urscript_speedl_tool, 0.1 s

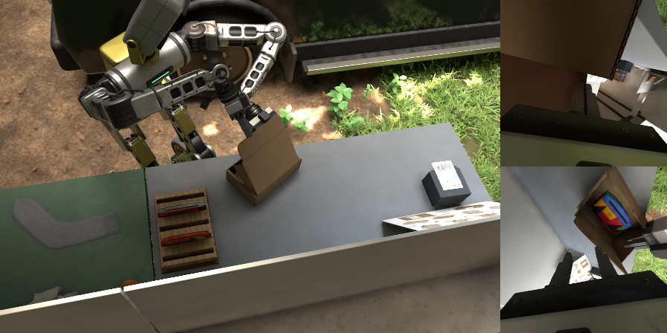R 46 1084 757, 46 78 -43, -9 52 85, 42. L 174 1254 842, 71 15 -69, 69 3 72, 2. Base. Camera 2146, 4 87 50, 100 -5 0

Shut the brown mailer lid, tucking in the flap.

speedl(in_tool([-0.052, -0.029, 0.032, -0.11, 0.03, -0.78]), a=5) # right
rq_move(138) # right
speedl(in_tool([0.000, 0.000, 0.000, 0.00, 0.00, 0.00]), a=5) # left
rq_move(254) # left
set_base([0.000, 0.000, 0.00])
